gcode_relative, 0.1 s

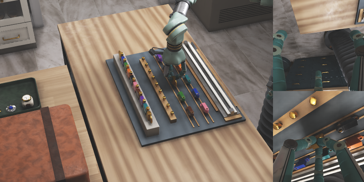R 490 -400 939, 0 0 -100, -99 -14 0, 7, tips 0 -14 146, 5 2 145, -13 8 146. L 520 152 1175, 0 0 -100, 0 -100 0, 142, tips 0 82 147, 71 -41 147, -71 -41 147. Base. Camera 1487 592 2136, -46 -57 -67, -77 64 -2

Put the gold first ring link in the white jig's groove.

T1 G91 G1 X-3.9 Y13.5 Z8.5 A0.0 B0.0 C0.0 S0.0
